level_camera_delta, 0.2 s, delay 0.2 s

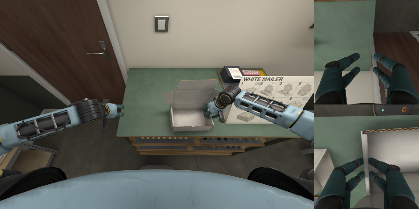R 315 625 317, 0 100 7, -100 0 1, 5, tips 19 -11 130, 19 10 131, -19 12 131, -19 -10 131. L -217 526 292, 2 86 50, -100 0 4, 30, tips 18 23 131, 19 -23 131, -19 -23 131, -19 23 131. Base. Head 0 58. Camera 1541, 0 85 53, 100 0 0

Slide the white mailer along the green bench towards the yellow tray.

R505500502500499499520t500487500i500514500m500512500r500487500 L500500500500500500499t500500500i500500500m500500500r500500500 B500500500 E500500
